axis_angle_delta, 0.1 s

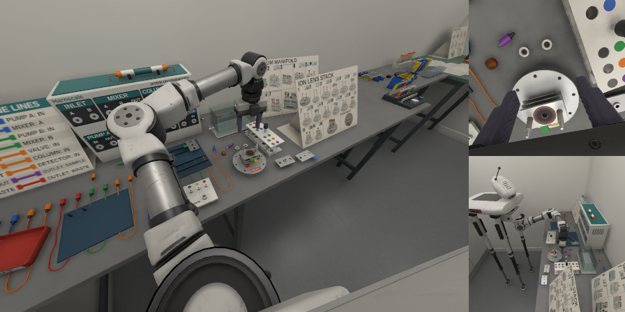R 737 -214 136, 1 0 -100, 7 -100 0, 67. Base. Camera 248 -21 505, 67 -18 -71, -26 -96 0

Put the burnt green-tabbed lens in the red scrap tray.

position: -4.7 0.9 0.0; rotation: 0.05 0.18 0.98 3.3; gripper: 8.9
